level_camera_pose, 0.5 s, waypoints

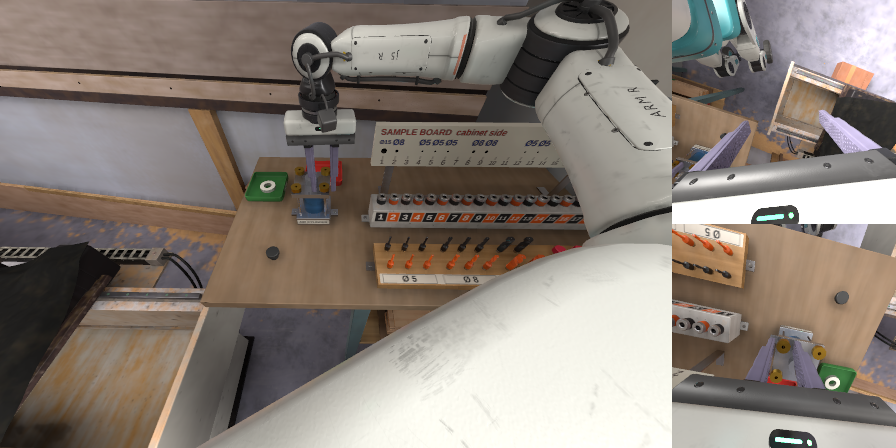R -30 351 415, 0 100 1, -100 0 -5, 34. L -384 145 9, 0 100 0, -89 0 -45, 128. Base. Head -26 50. Camera 489, 0 77 64, 100 0 0
R493588354500600501400500495034 L404536252500600500411500455128 B500500500 E500500

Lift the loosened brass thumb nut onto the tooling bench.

R493588354500600500448500585034
